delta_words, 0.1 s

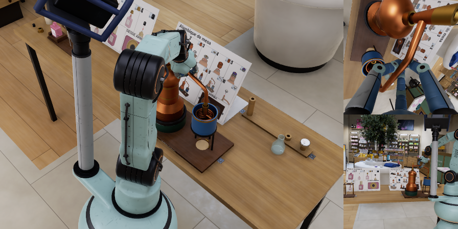R 54 963 1108, 20 87 44, 71 -44 55, 0, tips 0 -6 147, 6 3 146, -4 4 147. Base. Camera 1307, 0 73 68, 100 0 0

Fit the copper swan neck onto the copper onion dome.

R down 4 open 22t500521487i477487482m525484479 B500500500
